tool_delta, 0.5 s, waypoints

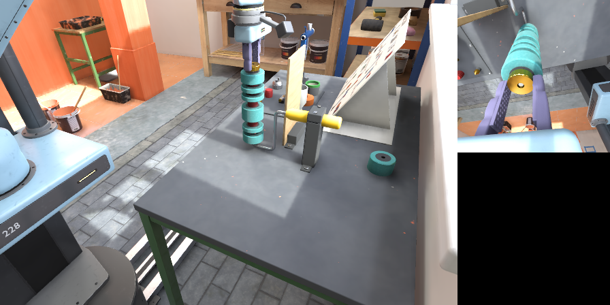R 34 214 644, 0 100 1, -51 0 -86, 31. Camera 452, -3 58 81, 100 5 0

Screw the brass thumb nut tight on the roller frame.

R493498500500500562469
